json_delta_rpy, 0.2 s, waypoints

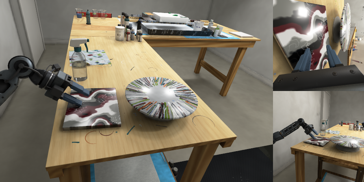R 682 -232 910, -6 -82 -57, -4 -57 82, 46. Camera 96 -259 1315, 80 -26 -53, -25 -96 9

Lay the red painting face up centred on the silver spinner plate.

{"arm": {"position": {"x": 0.4, "y": -0.8, "z": 2.0}, "rotation": {"roll": 0.2, "pitch": 0.7, "yaw": -0.4}}}
